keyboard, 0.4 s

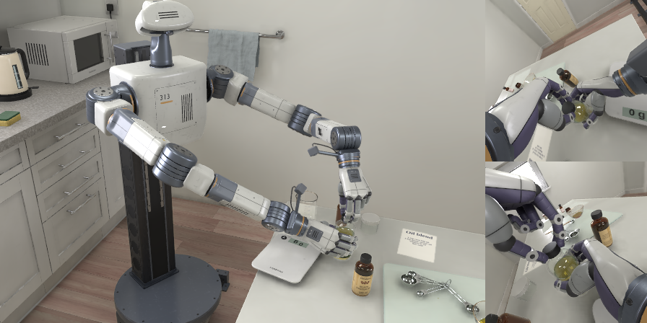R 319 775 1107, 76 43 49, 54 0 -84, 47, tips 16 14 124, 21 75 125, 5 78 125, -12 80 121, -27 74 109. L 310 702 1103, 0 100 1, -18 -1 98, 21, tips 16 -28 124, 23 -64 125, 6 -66 125, -10 -41 58, -22 -40 53. Base. Camera 844, 1 44 90, 100 -2 0

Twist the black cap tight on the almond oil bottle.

R> x15 L> s1 e19 x15 thumb -2 1 1 middle 0 1 -1 little 0 -1 -1
